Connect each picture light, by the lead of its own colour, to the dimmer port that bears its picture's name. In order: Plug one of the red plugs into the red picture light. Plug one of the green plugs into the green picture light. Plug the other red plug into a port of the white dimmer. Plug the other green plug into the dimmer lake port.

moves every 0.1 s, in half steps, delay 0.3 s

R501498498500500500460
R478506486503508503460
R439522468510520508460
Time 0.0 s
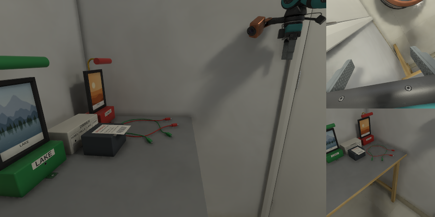C516 R635498433500600500454500411110

R404534453514532514461
R384542445518540515500
R379546448520542516500
R376548453520544516500
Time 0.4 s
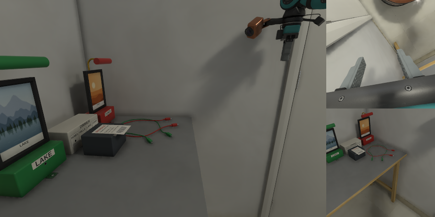C516 R628500430497600504446502416042

R378548462518544515500
R379548471518546515500
R380548484517546512500
R383548494517546512500
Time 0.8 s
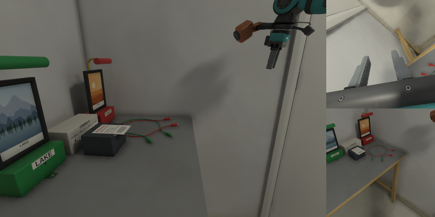C516 R609508423492599515428505431041

R384546503515546512500
R387546508516546510500
R388546515514546509500
R391546520514546507500
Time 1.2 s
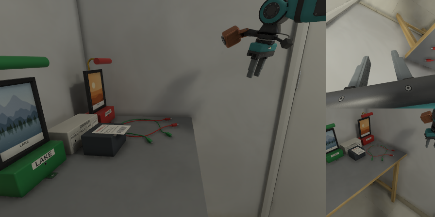C516 R590516421492596526412506452041

R392546523514548507500
R394546523513548505500
R394546523513548505500
R395546526514546503500
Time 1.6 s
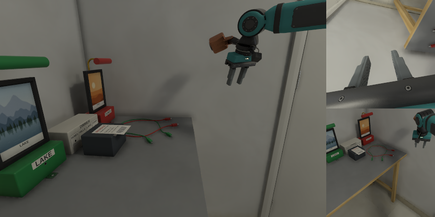C516 R572523424496594535403505477041

R395546526514546503500
R395546526515546501500
R395546526515548501500
R397546527515548499500
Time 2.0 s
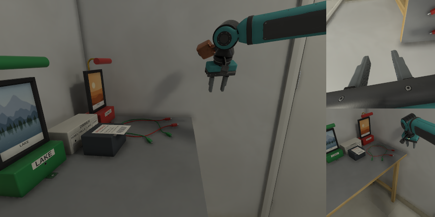C516 R555531429505591542400504503041

R398546525515548499500
R398546525514548497500
R398544523514548497500
R399544521515548495500
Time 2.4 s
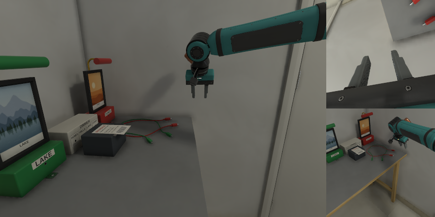C516 R538539433517587546405502530041

R399544521515546495500
R399544521513546494500
R399546521513546492500
R400546524512548491500
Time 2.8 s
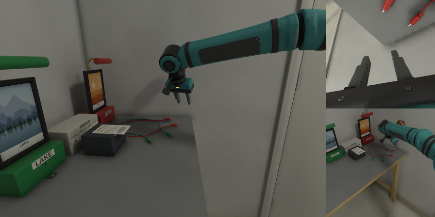C516 R522546437531583547416501554041

R401546528510548491500
R402546537508548490500
R422538534505538491500
R451524523
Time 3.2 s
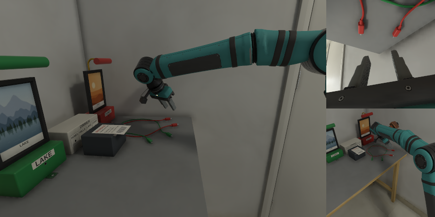C516 R507553440544579543430500572041

hold
hold
hold
hold
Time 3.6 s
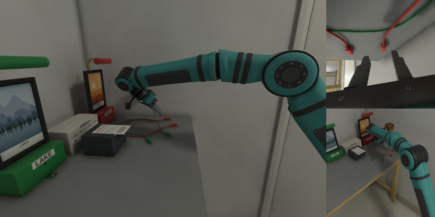C516 R495559445555576535446500584041

hold
hold
R503496499
R504494499
hold
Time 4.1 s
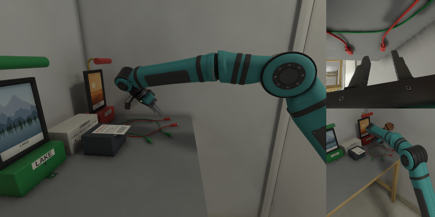C516 R495559445555575535446500584041

hold
hold
R504500501503502499496
R522514514505502493500
R542532530509502486495
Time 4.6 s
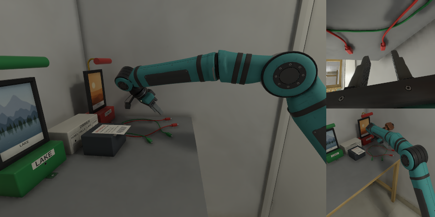C516 R495558445555575535446500584041

R558546544514500479500
R561550548514500478500
R547536534
R527520518505500491500
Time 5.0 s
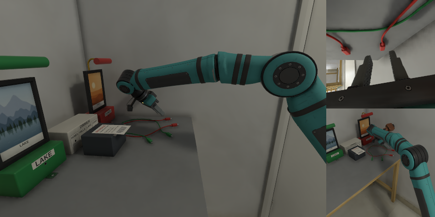C516 R499561448559572537447500585034

hold
R504498501
hold
hold
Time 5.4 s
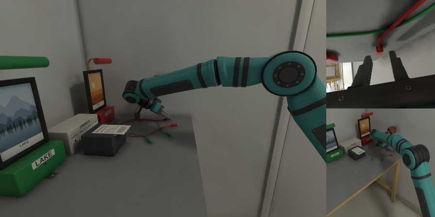C516 R506567453565565541447500585034

R504506501500500500497
R508514503500500500497
R508516503
R506512500
hold
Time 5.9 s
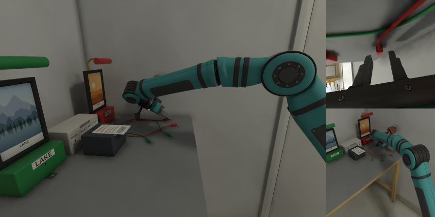C516 R506568453565564541447500585031

hold
hold
R500498500500500500497
hold
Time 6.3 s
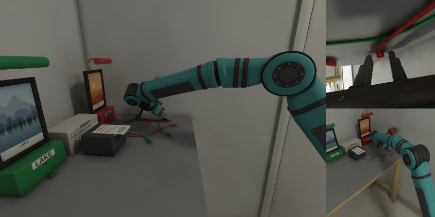C516 R507570454565564541447500585031

R502498501500500500472
R503496499
R503496499
hold
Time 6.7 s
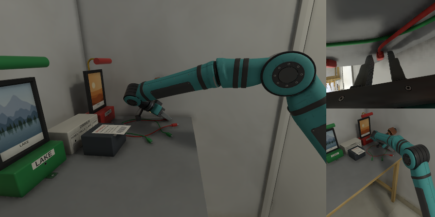C516 R506570454565564541447500585018

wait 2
R494474498502484501500
R487454495502468501500
R477444492502456501500
R474452491502450501500
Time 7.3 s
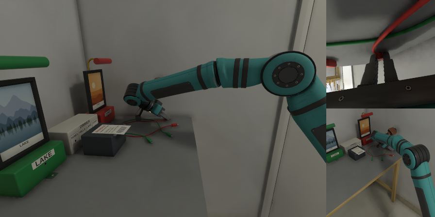C516 R506570454565564541447500585012

R470466494500450500500
R470476495500448500500
R470482494499448502500
R470486494499448502500
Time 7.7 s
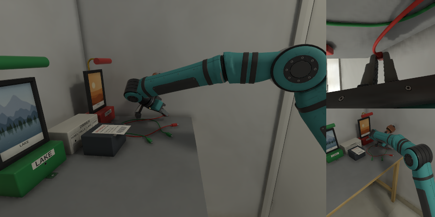C516 R503563453554564555429500570012

R469488491499448502500
R469490491499450502500
R469492491499450502500
R469492491499450502500
